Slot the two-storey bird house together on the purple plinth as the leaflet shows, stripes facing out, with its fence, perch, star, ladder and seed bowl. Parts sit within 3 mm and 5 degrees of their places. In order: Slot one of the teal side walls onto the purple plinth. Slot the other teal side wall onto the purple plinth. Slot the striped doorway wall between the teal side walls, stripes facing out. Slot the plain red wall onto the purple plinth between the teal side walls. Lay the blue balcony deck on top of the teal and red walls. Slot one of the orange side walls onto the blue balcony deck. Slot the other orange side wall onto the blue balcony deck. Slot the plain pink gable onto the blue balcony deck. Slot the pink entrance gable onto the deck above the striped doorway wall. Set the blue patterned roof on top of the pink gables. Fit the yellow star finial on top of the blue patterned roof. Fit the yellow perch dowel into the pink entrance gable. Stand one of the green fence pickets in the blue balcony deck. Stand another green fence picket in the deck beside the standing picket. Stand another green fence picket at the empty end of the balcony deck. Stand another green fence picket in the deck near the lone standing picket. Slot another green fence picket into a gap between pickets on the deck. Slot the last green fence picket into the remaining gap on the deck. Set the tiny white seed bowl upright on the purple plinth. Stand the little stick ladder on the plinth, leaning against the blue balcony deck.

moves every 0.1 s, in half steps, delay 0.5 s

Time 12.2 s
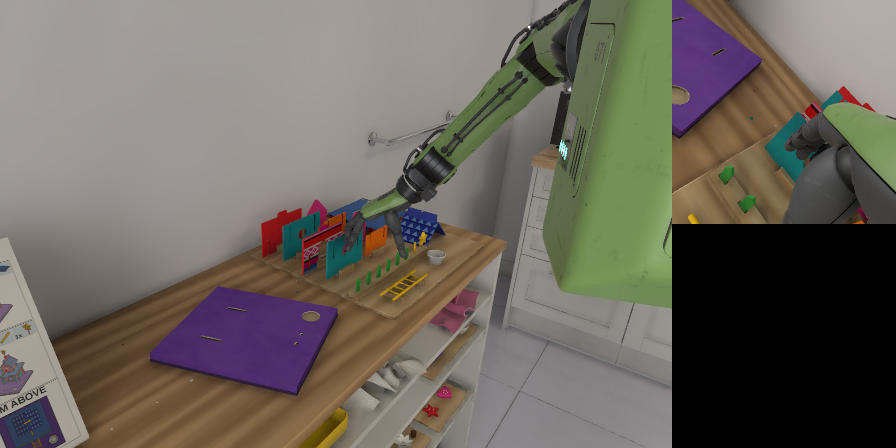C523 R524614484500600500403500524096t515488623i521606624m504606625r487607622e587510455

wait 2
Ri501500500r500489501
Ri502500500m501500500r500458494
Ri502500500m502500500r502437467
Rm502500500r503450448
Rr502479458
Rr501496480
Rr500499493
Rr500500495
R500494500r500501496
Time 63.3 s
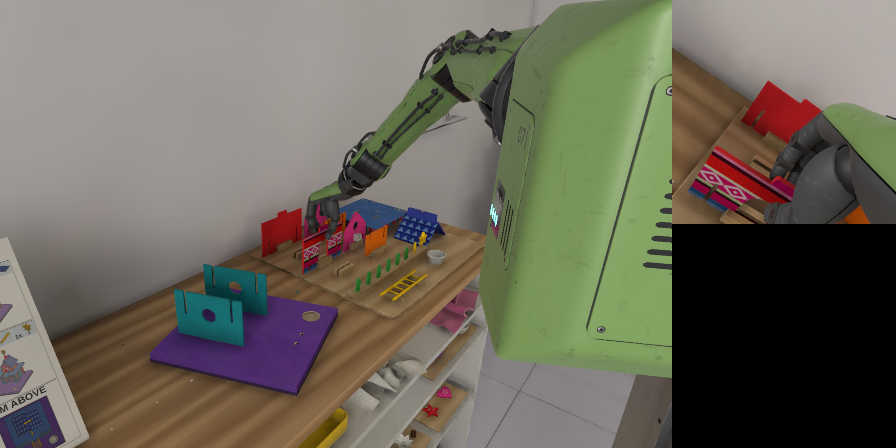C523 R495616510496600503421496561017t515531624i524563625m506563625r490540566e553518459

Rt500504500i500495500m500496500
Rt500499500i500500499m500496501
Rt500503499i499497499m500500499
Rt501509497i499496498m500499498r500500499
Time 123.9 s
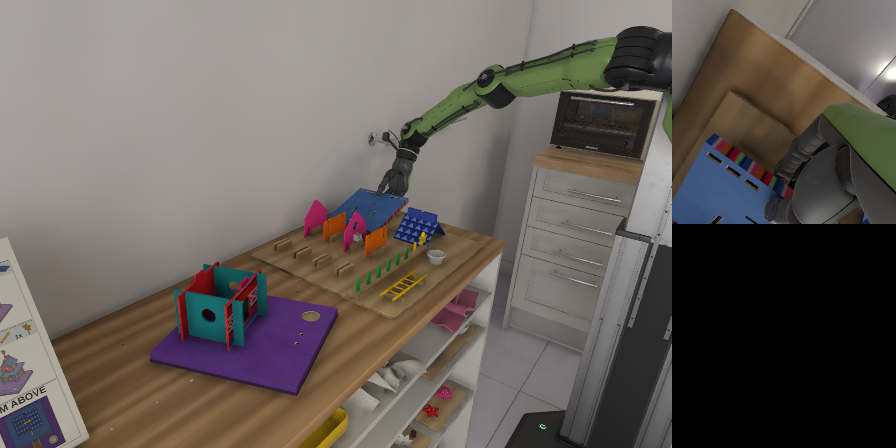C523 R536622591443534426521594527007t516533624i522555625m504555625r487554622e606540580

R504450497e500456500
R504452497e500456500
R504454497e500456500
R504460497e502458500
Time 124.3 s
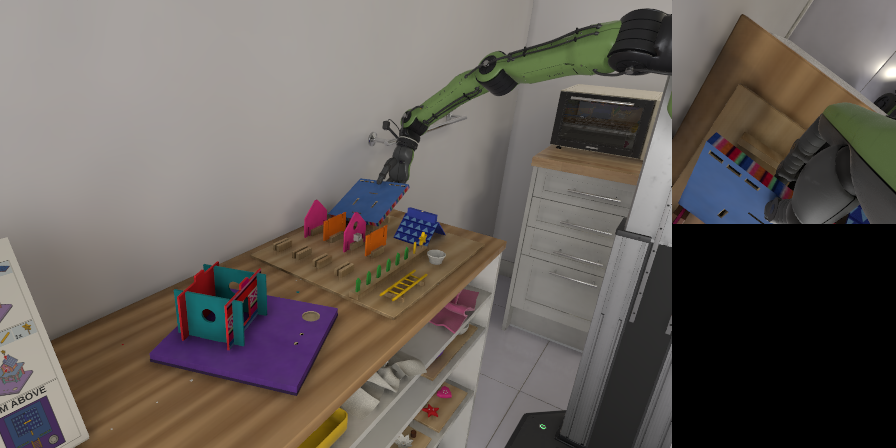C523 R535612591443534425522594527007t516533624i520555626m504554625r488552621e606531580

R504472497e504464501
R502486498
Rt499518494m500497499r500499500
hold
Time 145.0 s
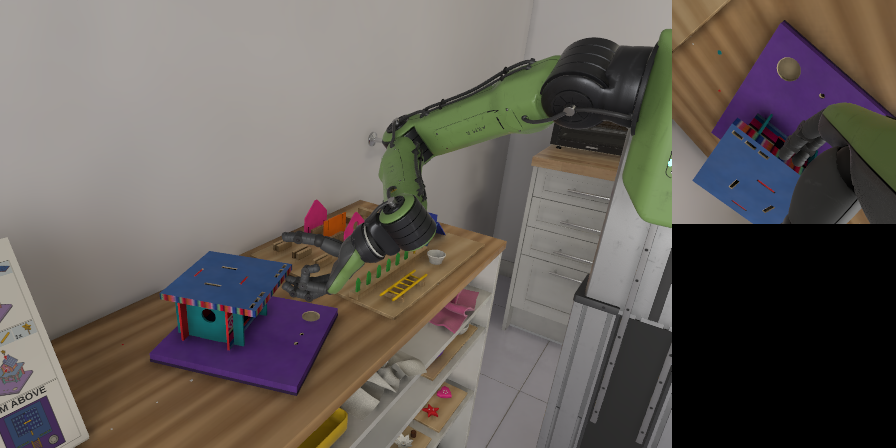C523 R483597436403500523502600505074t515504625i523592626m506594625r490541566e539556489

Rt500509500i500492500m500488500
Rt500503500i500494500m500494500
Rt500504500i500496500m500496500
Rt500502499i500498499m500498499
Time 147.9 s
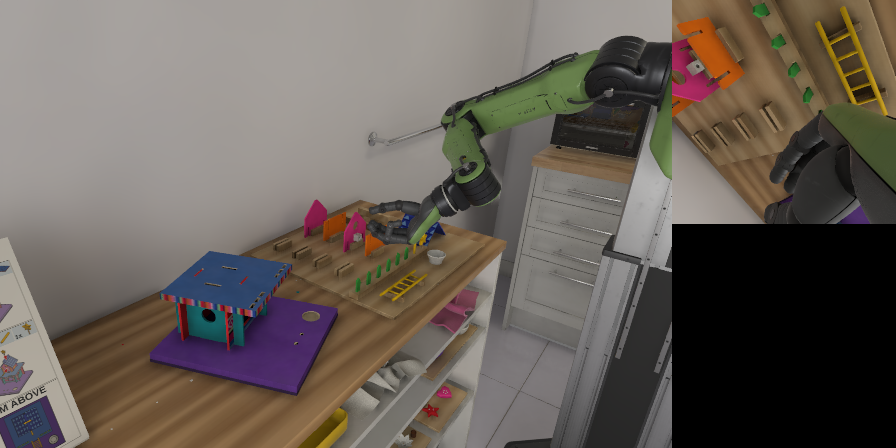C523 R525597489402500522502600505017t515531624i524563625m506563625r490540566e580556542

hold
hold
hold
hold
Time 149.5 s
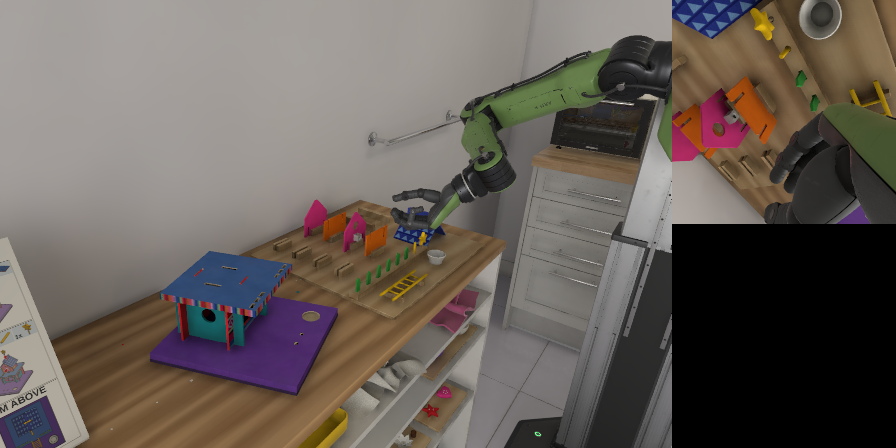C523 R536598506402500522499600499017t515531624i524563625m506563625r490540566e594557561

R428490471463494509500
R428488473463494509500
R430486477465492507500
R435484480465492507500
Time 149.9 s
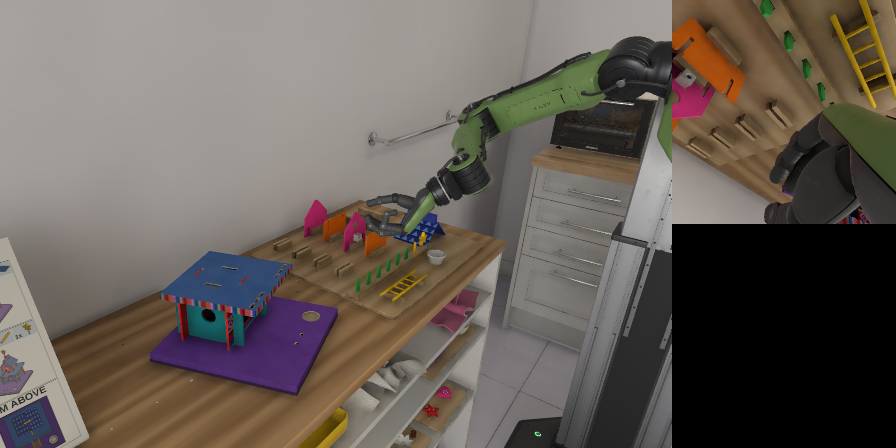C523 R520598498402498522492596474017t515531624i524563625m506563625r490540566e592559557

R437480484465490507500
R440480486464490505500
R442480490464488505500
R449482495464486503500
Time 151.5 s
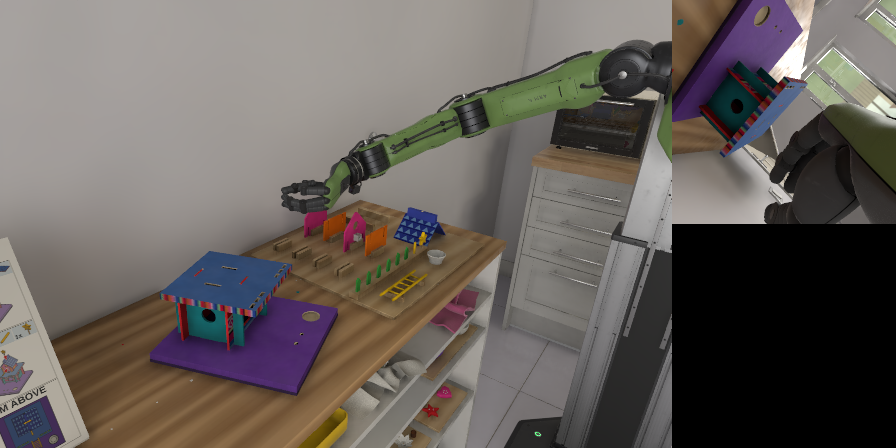C523 R477588491401504486515527405018t515531624i524563625m506563625r490540566e583553551

R558524539508476473500
R559526536510476472500
R561526536512478472500
R561526536514478472500
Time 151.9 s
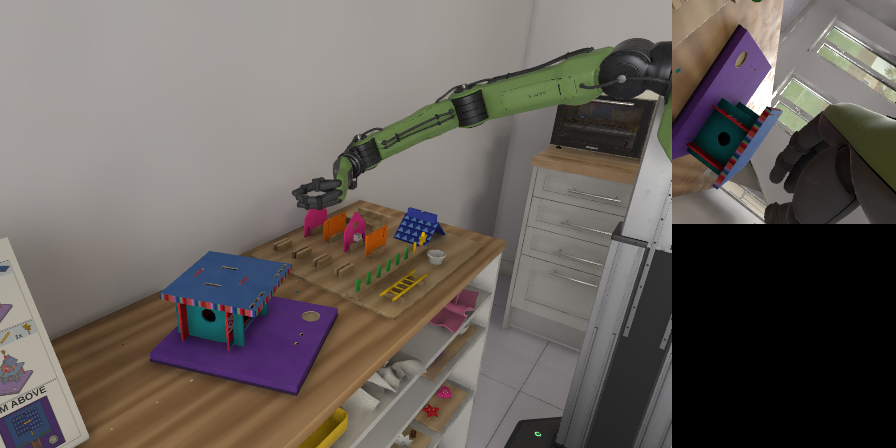C523 R484592500408516465538517409018t515531624i524563625m506563625r490540566e583547554

R563526534516480472500
R563524532516482472500
R563524532516482472500
R563524532518484471500
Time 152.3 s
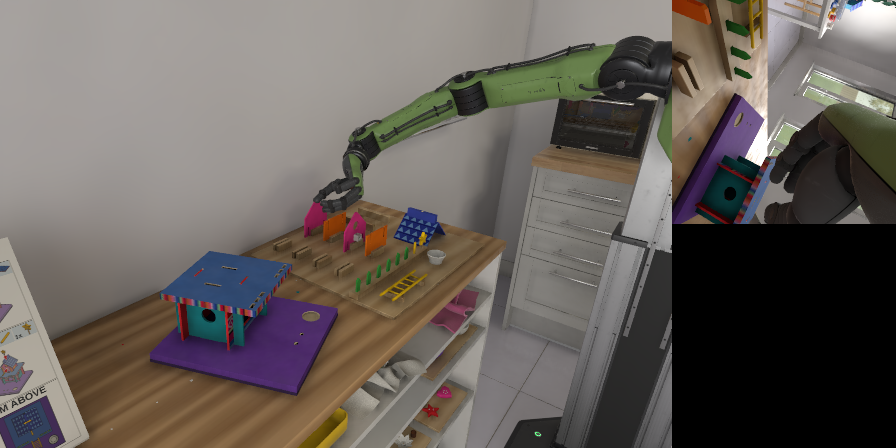C523 R497598508421536450557512418018t515531624i524563625m506563625r490540566e583541557

R563524532518484469500
R562522528518486471500
R549516522513488478500
R532508514510492485500
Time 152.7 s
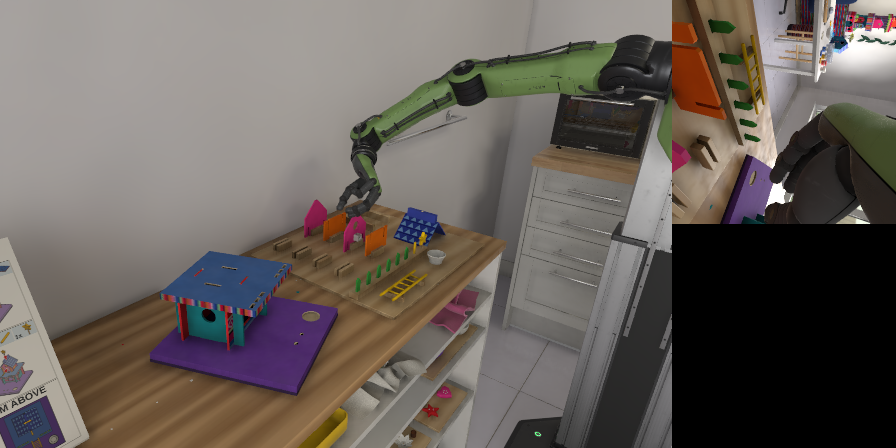C523 R511604516438556445570507429018t515531624i524563625m506563625r490540566e582534558

R517504508
hold
hold
hold
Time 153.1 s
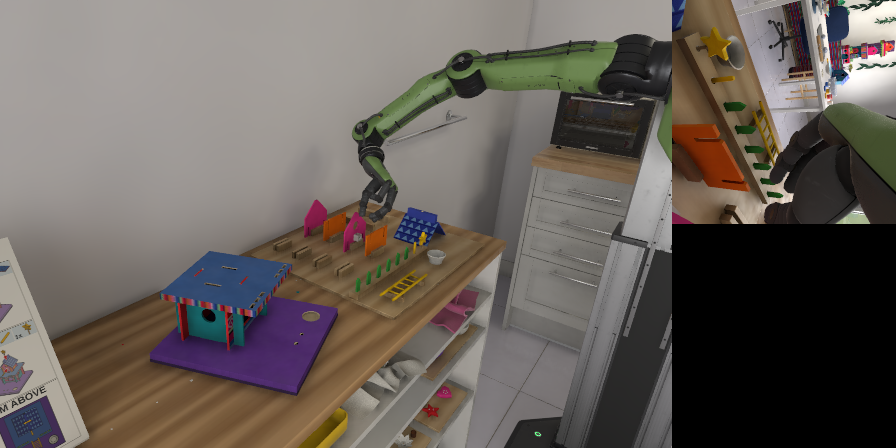C523 R524610524459574448578500438018t515531624i524563625m506563625r490540566e580529557

hold
hold
R500508500e500508500
R502518500e500518500
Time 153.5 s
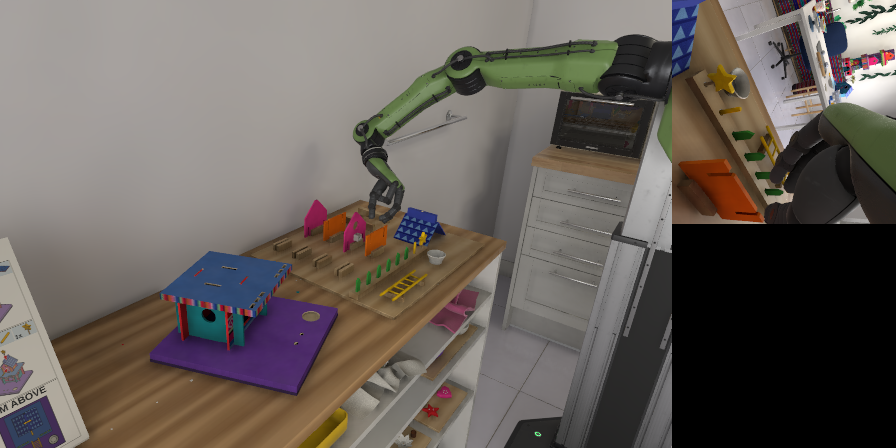C523 R529611526466579449580497441018t515531624i524563625m506563625r490540566e579528556

R500522500e500522500
Re500514498
R500502498
hold
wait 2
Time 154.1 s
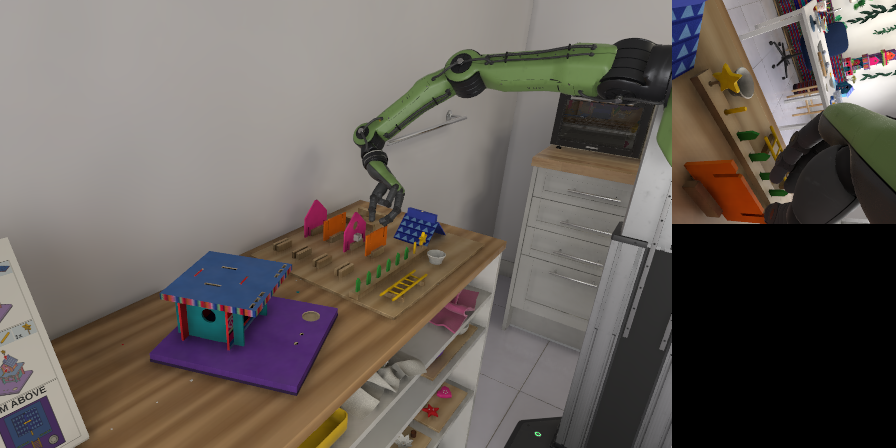C523 R529614526466579450580497441018t515531624i524563625m506563625r490540566e579530556

hold
R500508500e500510500
R500524500e500524500
R500538500e500538500
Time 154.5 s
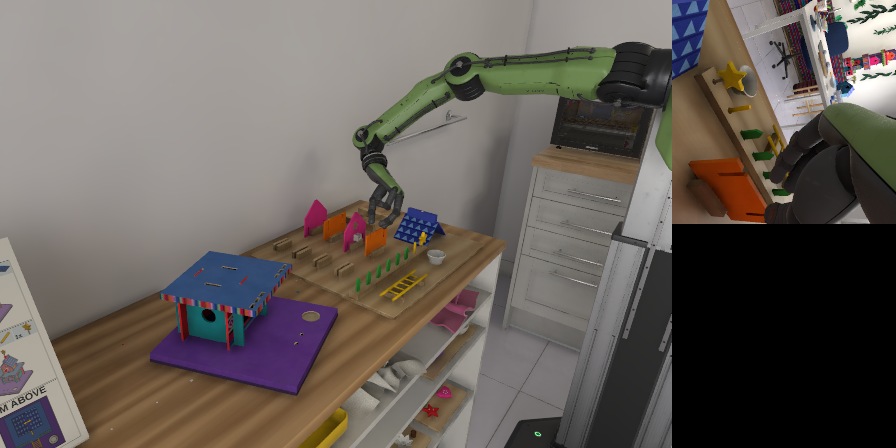C523 R529615526466579450580497441018t515531624i524563625m506563625r490540566e579532556

R500542500e500542500
R498534500e500536498
R500518500e500524498
hold
hold
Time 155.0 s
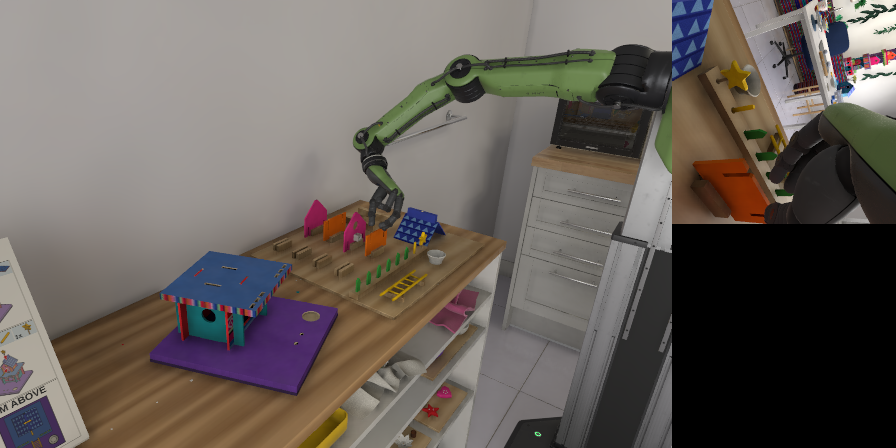C523 R529617526466579450580497440018t515531624i524563625m506563625r490540566e579534556

hold
hold
Rt500502500i500498500m500498500
Rt500505500i500495500m500495500
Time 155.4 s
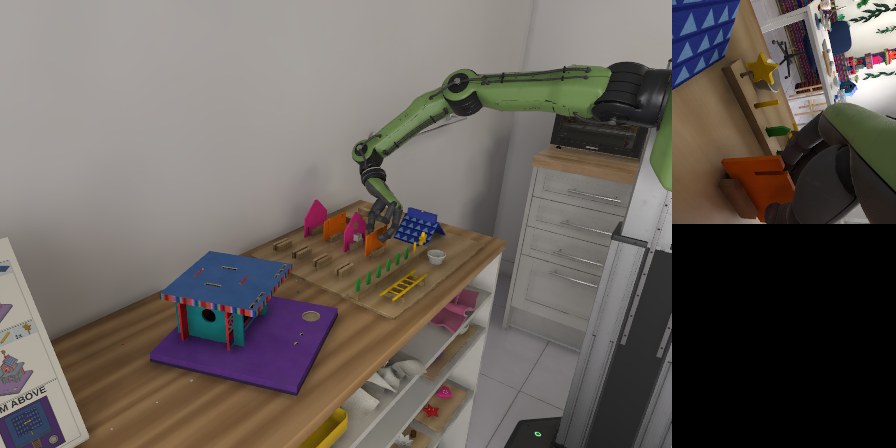C523 R529624526466579449580497441018t515531624i524563625m506563625r490540566e579541556

Rt500505500i500495500m500495500
Rt500505500i500494500m500495500
Rt500505500i500494500m500495500
Rt500505500i500494500m500495500
Rt500505500i500495500m500494500
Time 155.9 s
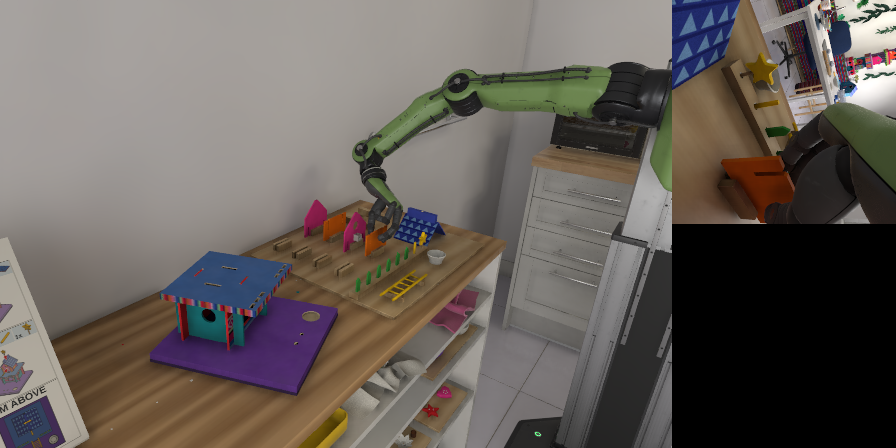C523 R529624526466579449580497441017t515531624i524563625m506563625r490540566e579541556

Rt500503499i500498499m500499499
Rt501508497i499497498m500498498r500500498
Rt502512495i498495497m499496497r500500497
hold
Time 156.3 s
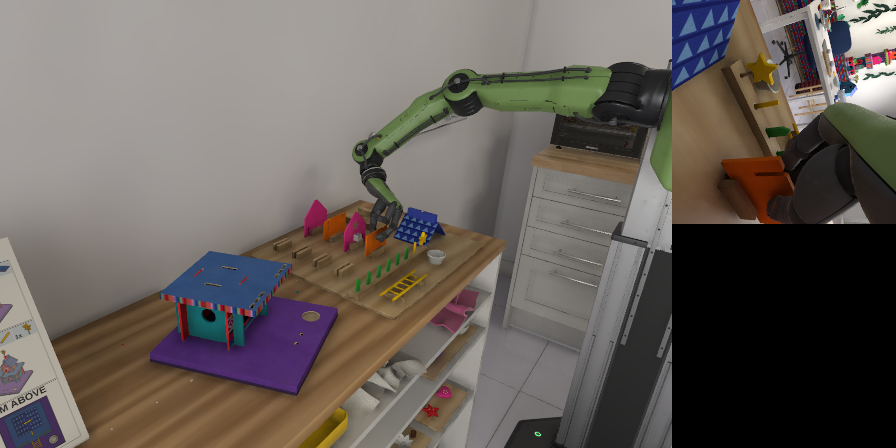C523 R529624526466579449580497441004t515537624i524556626m506556626r490540566e579541556

Rt501511496i498493498m499494497r500500497
R500492500r500500497
R500478500e500480498
R502464498r500501497e500464500
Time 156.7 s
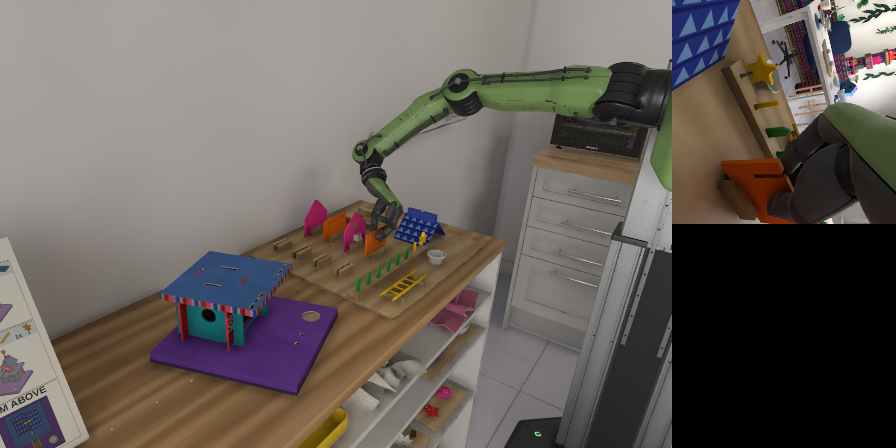C523 R529624526466579450580497441001t515538625i524554626m507554626r490540566e579541556

R502456498e500456500
R502458500e500460500
R502472500r500501497e500472500
hold
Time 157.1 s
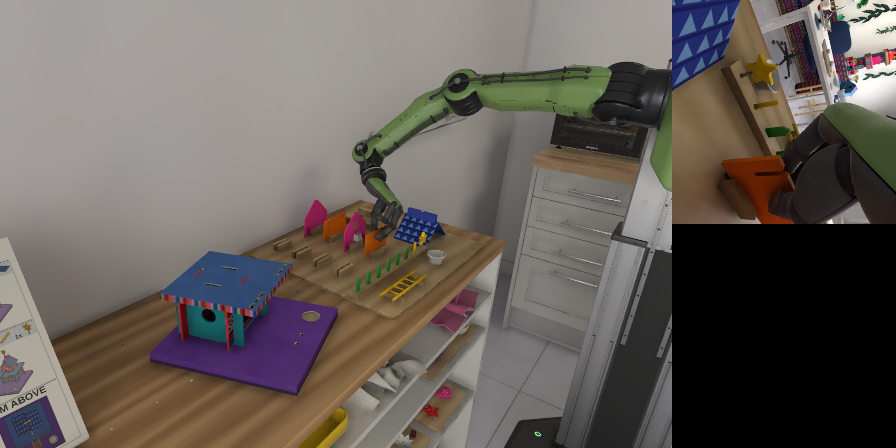C523 R529624526466579450580497440000t515539624i523554626m506554625r490541562e579541556

R500498500
hold
hold
hold
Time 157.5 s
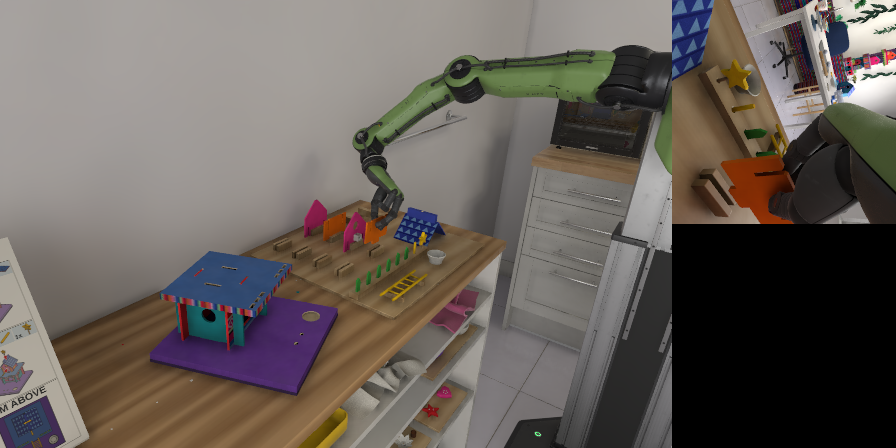C523 R529615526466579450580497441000t515539624i523553626m506554625r490542559e579532556

hold
R500492500e500492500
R500484500e500488500
R502486500
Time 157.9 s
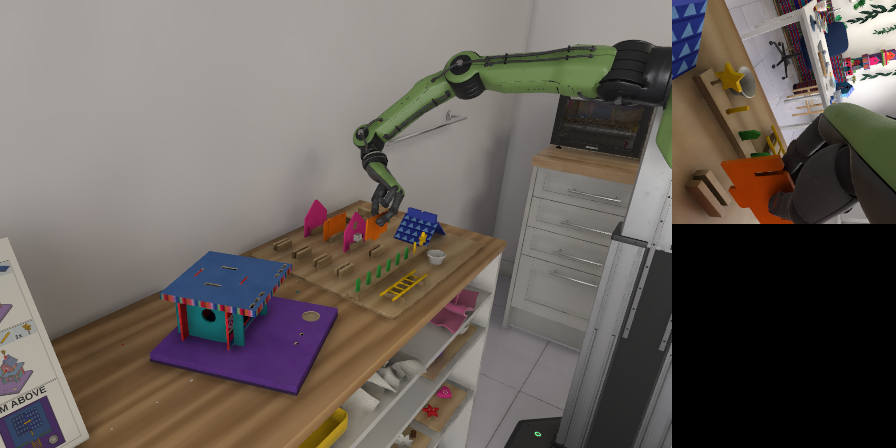C523 R529614526466579450580497441000t515539624i523553626m506554625r490542556e579531556

hold
hold
hold
hold
hold
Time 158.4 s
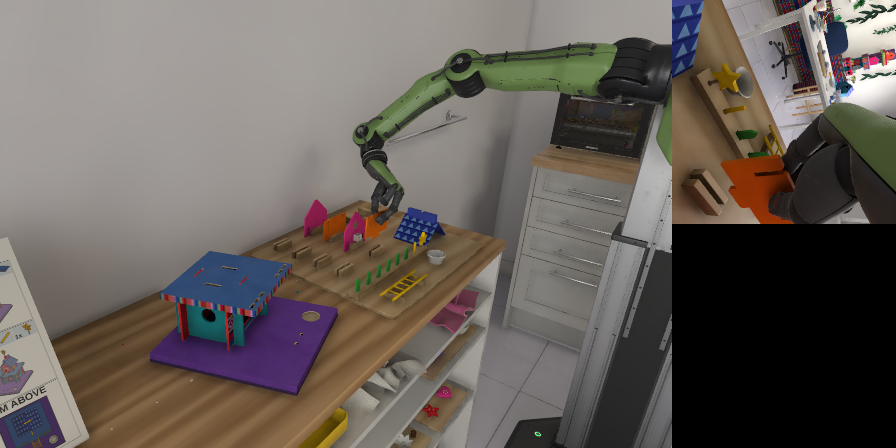C523 R529612526466579450580497441000t515539624i523553626m506554625r490542556e579529556

B503500500
B512500500
B526500500
B539500500
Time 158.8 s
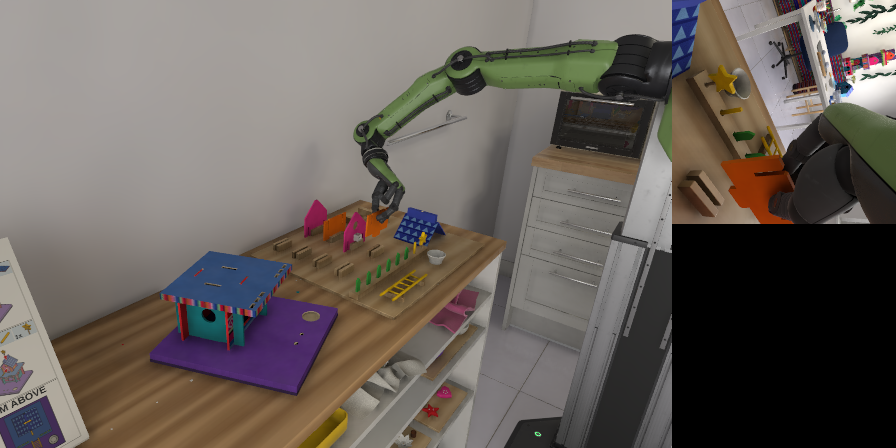C523 R529612526466579450580497440000t515539624i523553626m506554625r490542556e579528556

B550500500
B557500500
B561500500
B562500500
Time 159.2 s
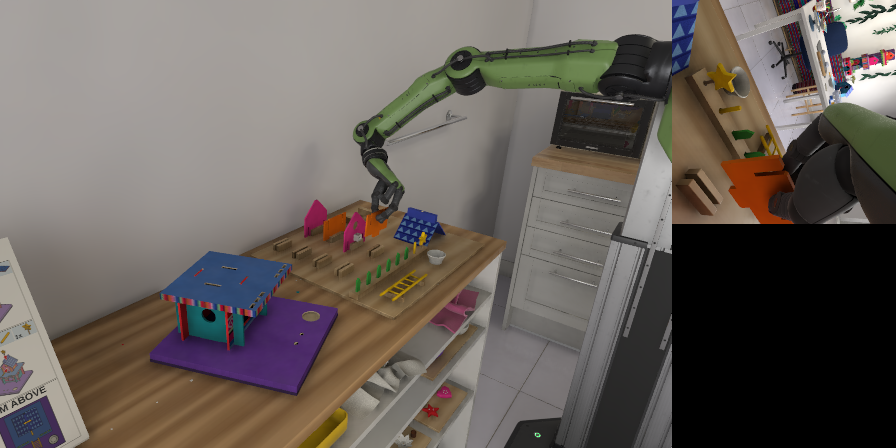C523 R528611525465579449580497440000t515539624i523553626m506554625r490542556e578528555

B559500500
B553500501
B544500501
B534500500
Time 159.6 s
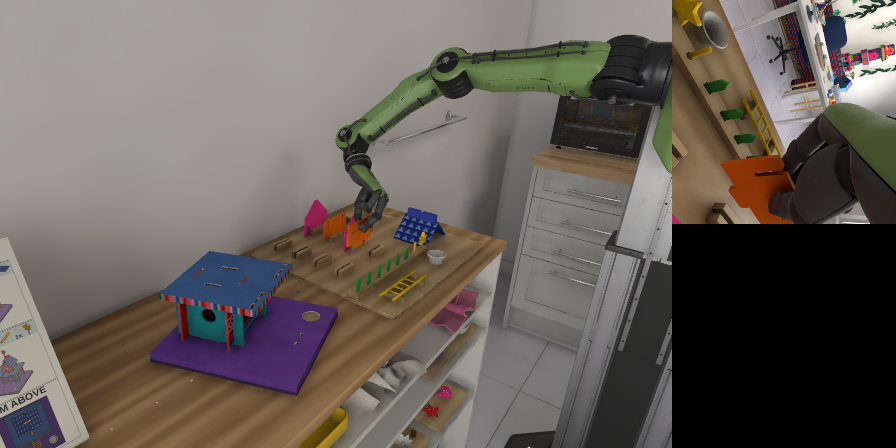C523 R516612508466579450580497441000t515539624i523553626m506554625r490542556e566528539

B521500500
hold
Rt501511497i499492497m500495498r500501499
hold
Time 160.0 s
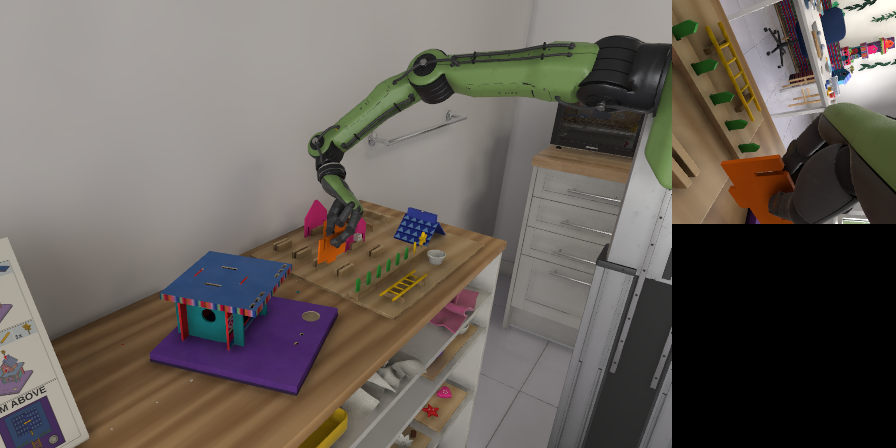C523 R500612487466579450580497441000t515539624i523553626m506554625r490542556e551528518

hold
hold
hold
R500496500
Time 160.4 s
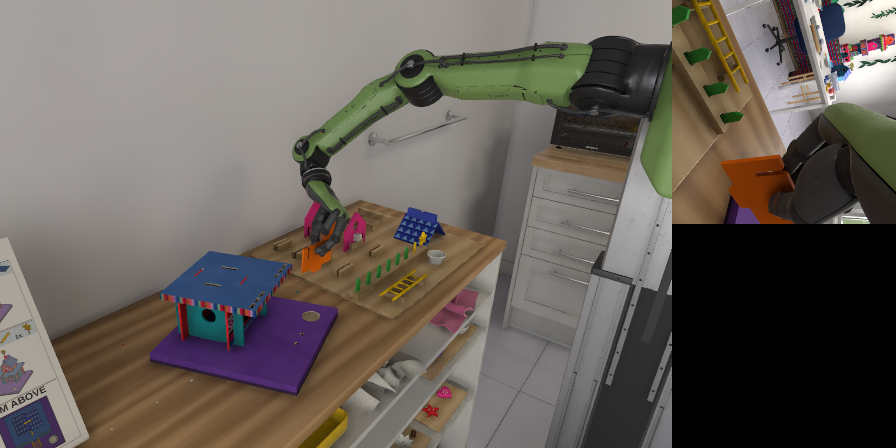C523 R494612479466580450580497441000t515539624i523553626m506554625r490542556e545528510

R502488502e500490500
R502484500e500484500
hold
hold
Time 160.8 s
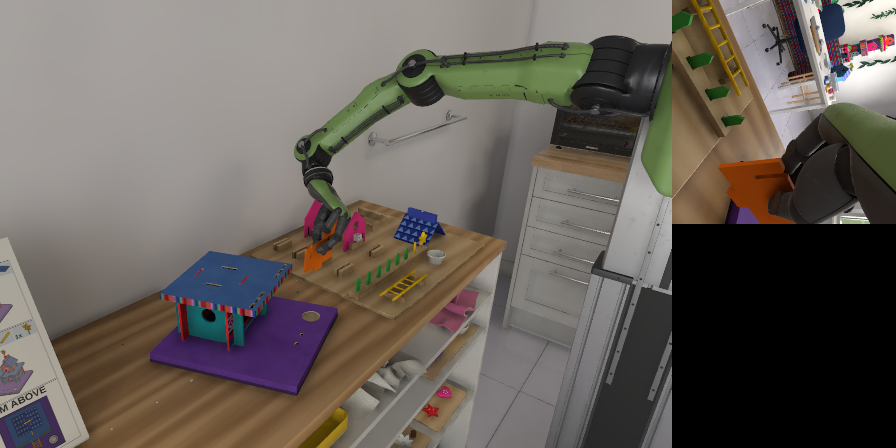C523 R495612480466579450580497441000t514539625i524552626m506554626r490543555e545528510

hold
hold
hold
R483490494498508500500
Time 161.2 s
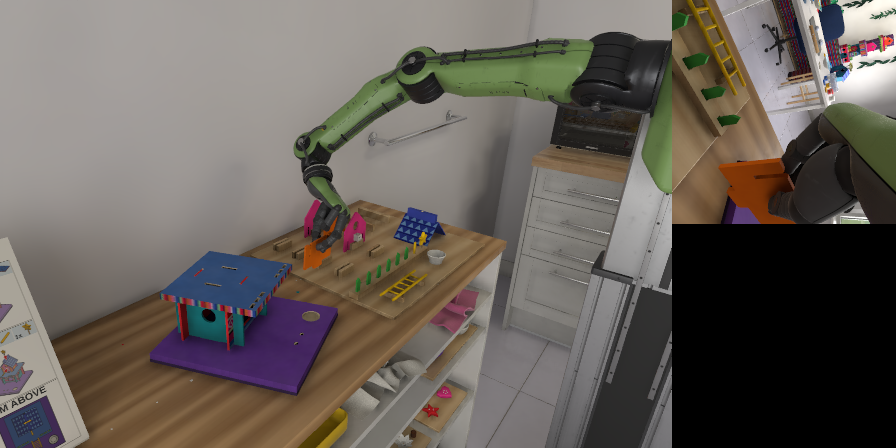C523 R495610480466579449580497441000t514539625i524552626m506554626r490543555e545526510

R462482489498518500500
R446474485496528501500
R435468482494534501500
R433464481492536501500
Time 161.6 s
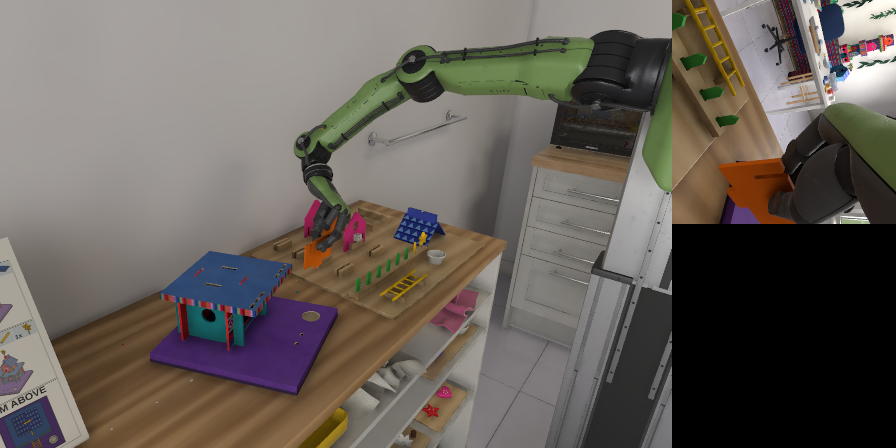C523 R495610480466579450580497441000t514539625i524552626m506554626r490543555e545526510

R435462482490536499500
R439462484490534499500
R441462484490534497500
R441460484488534498500
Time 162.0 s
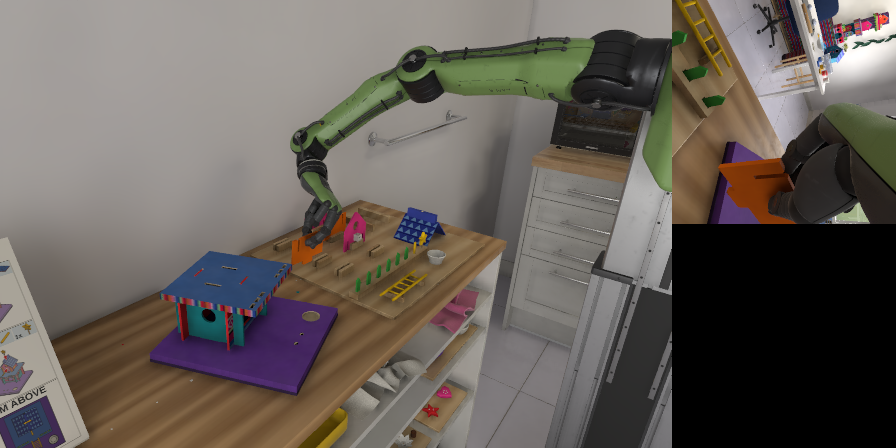C523 R487606478460578453573496431000t514539625i524552626m506554626r490543555e545527510

R444460485486534498500
R446462485485534496500
R448462485487534496500
R450462485487532496500
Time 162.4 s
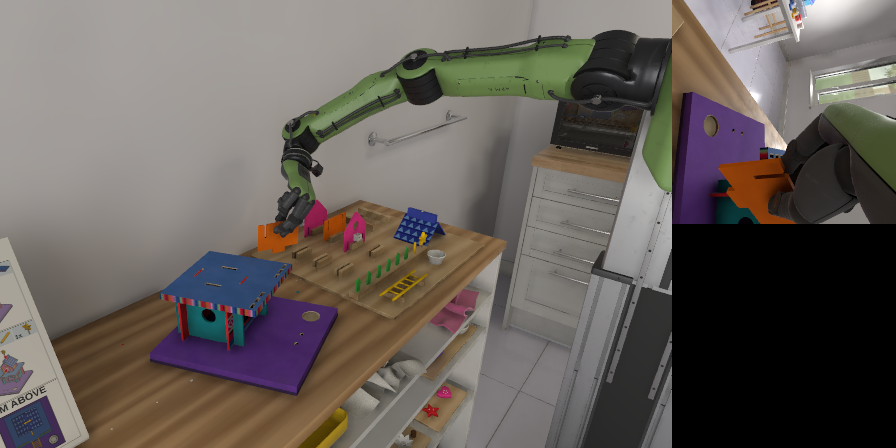C523 R473598474449576460552490415000t514539625i524552626m506554626r490543555e545527510

R451462482485532494500t502512496
R455462480485534494500
R455466478487534494500
R460472469491534493500
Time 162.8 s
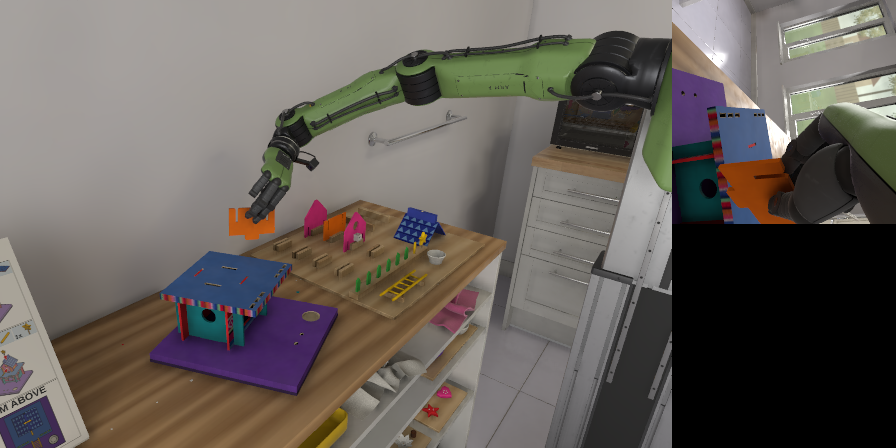C523 R461590471442575467529480406000t514539625i524552626m506554626r490543555e544528509

R466482460497534494500
R485504448507530495500
R510532440518524496500
R535556443528516496500
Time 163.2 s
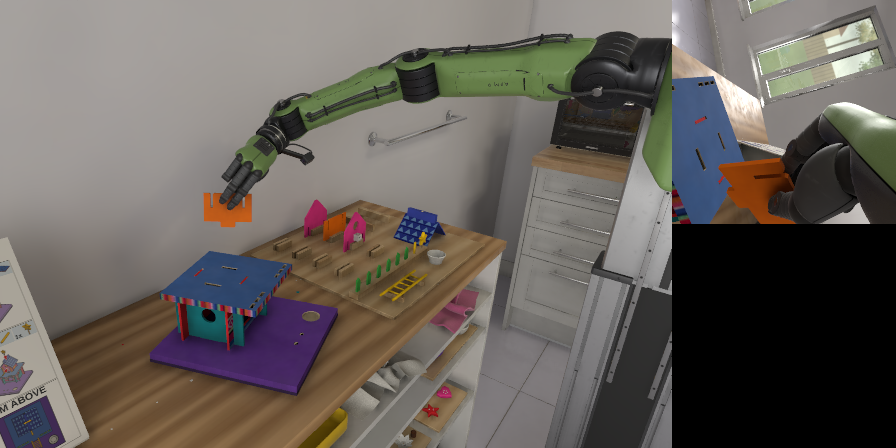C523 R450581467439575474504470405000t514539625i524552626m506554626r490543555e543526508

R552566453530508496500
R548556469524500497500
R534538483516498498500
R517520494508498499500
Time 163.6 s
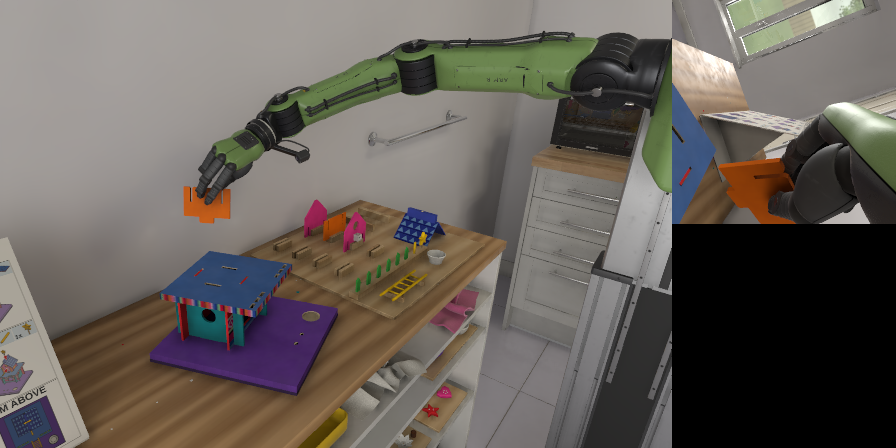C523 R443578459438577488479469407000t514539625i524552626m506554626r490543555e541522506

hold
hold
hold
R498498500500502500500
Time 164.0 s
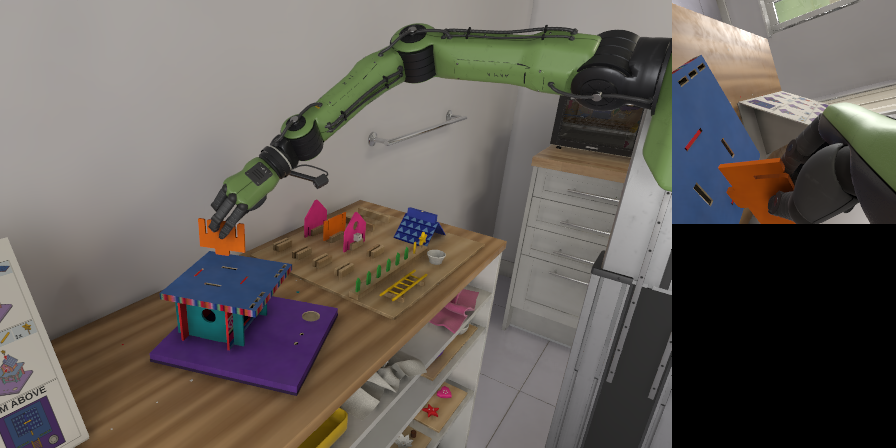C523 R452591450439579508472487405000t514539625i524552626m506554626r490543555e539515502

R498496500
R498498500498502500500t503512496
hold
hold
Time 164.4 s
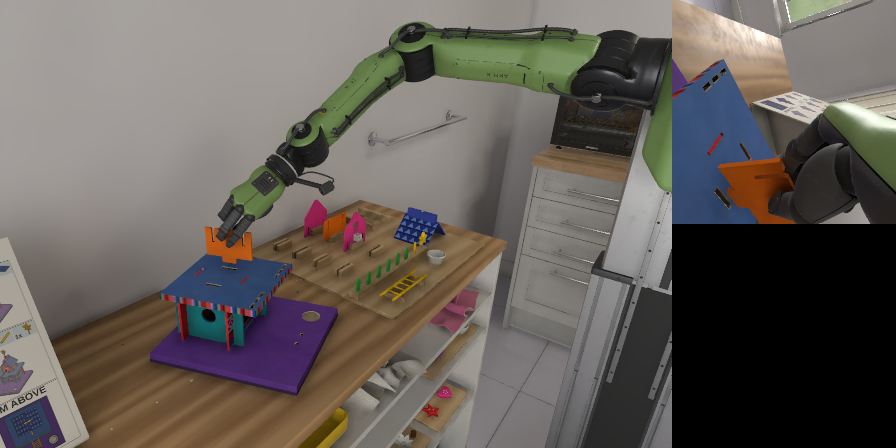C523 R455593449440579510472491404000t514539625i524552626m506554626r490543555e539515502

hold
R500504498
R500516498e500516500
R500528500e500528500
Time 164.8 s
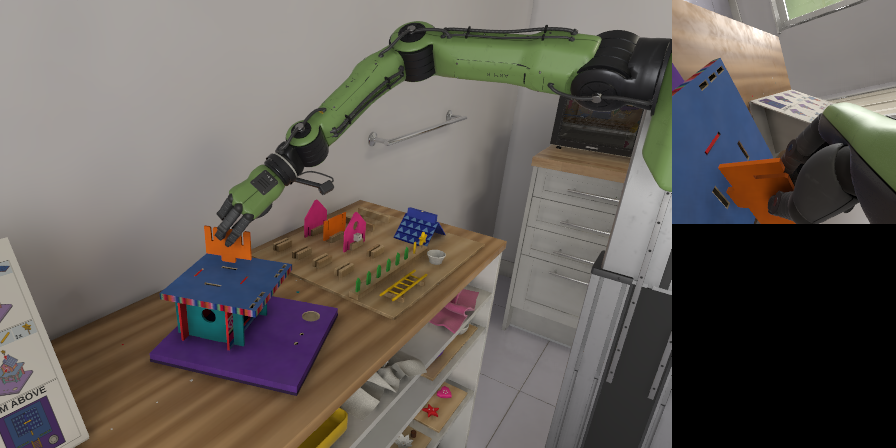C523 R454593450440579510471490405000t515539625i524552626m506554626r490543555e539515502

R500532500e500532500
R500524500e500524500
hold
hold
hold
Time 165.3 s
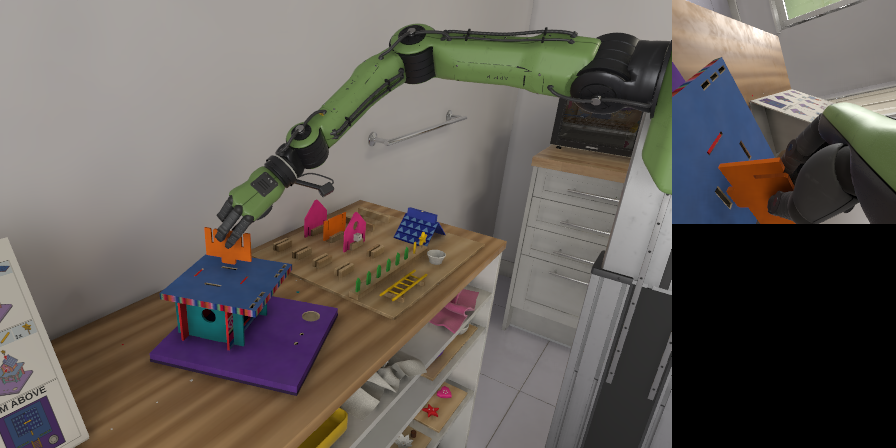C523 R454594450440579510471490405000t515539625i524552626m506554626r490543555e539517502

hold
Rt502509497i498494497m500496498
Rt501504499i499498499m500498499
Rt500499500i500501500m500501500
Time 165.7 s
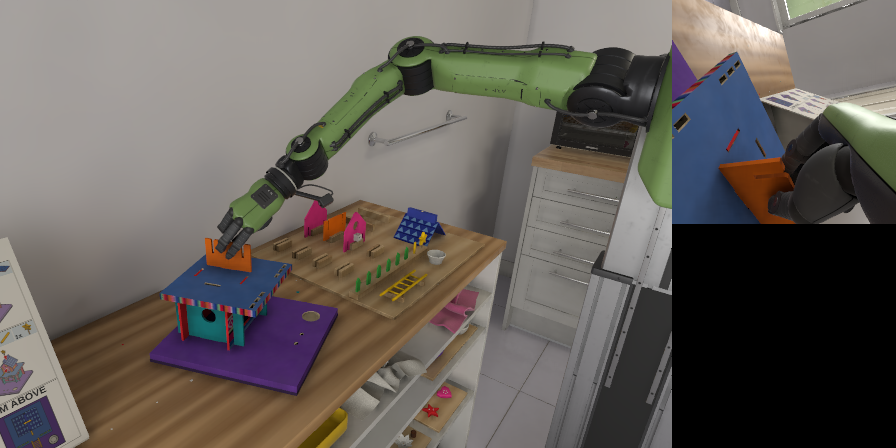C523 R454599450440579510471490405000t515539625i524552626m506554626r490543555e539522502

Rt500498500i500502500m500502500
Rt500497500i500503500m500503500
Rt500496500i500504500m500504500
Rt500493500i500509500m500507500r500498504
Rt500495500i500507500r500499505
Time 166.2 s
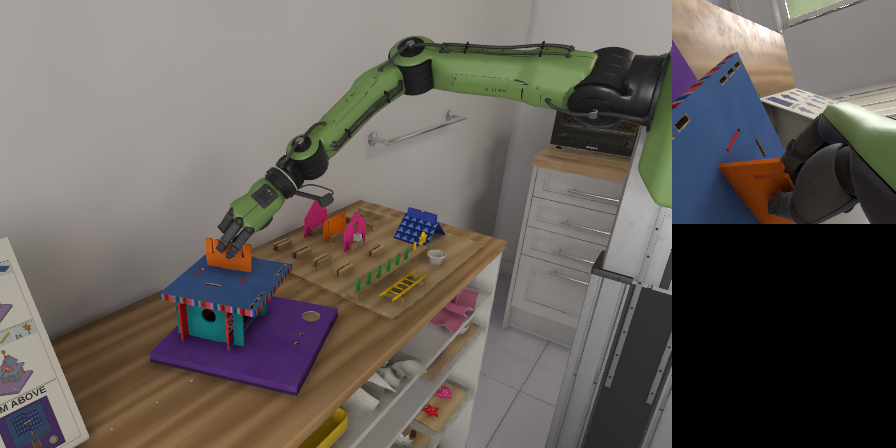C523 R454599450440579510471490405000t515538625i524553625m506554626r490543555e539521502

Rr500499506
Rr500499506
hold
Rr500499503
